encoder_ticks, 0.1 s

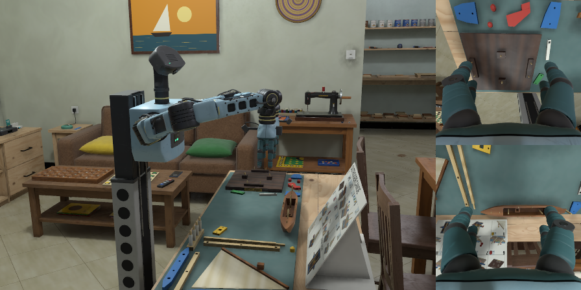R joints 116 45 -105 81 107 -97 -55, 530 -257 262, 0 0 -100, 0 100 0, 112, tips 19 -66 131, 19 66 131, -19 66 131, -19 -66 131. L joints 98 48 -88 94 -84 98 -44, 503 223 204, 0 0 -100, 0 -100 0, 112, tips 19 66 131, 19 -66 131, -19 -66 131, -19 66 131. Torso joints 664. Base. Camera 695 -1833 687, -21 95 -23, 98 21 -2
3367,2555,859,2973,3270,948,1427,112,19,-66,131,19,66,131,-19,66,131,-19,-66,131,3164,2596,1048,3116,1092,3160,1550,112,19,66,131,19,-66,131,-19,-66,131,-19,66,131,664,0,0,2048

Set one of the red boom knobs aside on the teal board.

3361,2556,861,2976,3265,951,1429,112,19,-66,131,19,66,131,-19,66,131,-19,-66,131,3156,2597,1052,3118,1086,3158,1550,112,19,66,131,19,-66,131,-19,-66,131,-19,66,131,641,0,0,2048
